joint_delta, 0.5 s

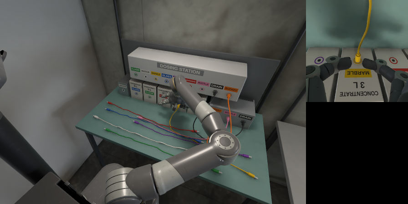R joints 49 79 97 102 -121 91 -68, 710 58 921, 39 9 -92, -11 99 6, 21, tips 0 -23 158, 30 124 157, 0 21 159, -30 126 156. Torso joints 676. Base. Camera -73 -213 1648, 65 40 -65, 50 -86 -2

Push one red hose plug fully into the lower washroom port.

R530431530534490601666499t500500500i500501499m500500501r500499500 B500500500
